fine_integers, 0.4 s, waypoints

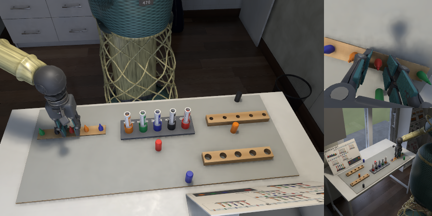R 559 -390 35, 1 1 -100, -20 -98 -1, 35. Camera 1171 -267 781, -61 22 -76, 32 95 2
55889,-38986,3547,-31185,3180,-100,3516

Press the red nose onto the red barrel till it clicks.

55862,-38991,3659,-31185,3180,-94,0
